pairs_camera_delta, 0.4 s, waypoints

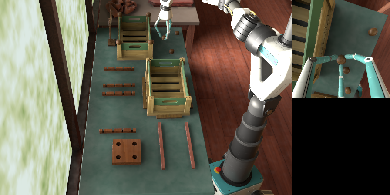R 117 -397 2182, -2 71 71, 98 16 -13, 28, tips 0 -19 199, 18 10 199, -19 11 199. Base. Camera 1328, 2 -71 -71

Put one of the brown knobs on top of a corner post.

position x=-21 y=-20 z=-116 rotation rx=+0.3 ry=-4.5 rz=-4.9 grip=-15 thumb thumb_x=+0 thumb_y=+7 thumb_z=-2 index index_x=-9 index_y=-6 index_z=-3 middle middle_x=+10 middle_y=-6 middle_z=-3 | base forward=+0 left=+0 turn_left=+0.0
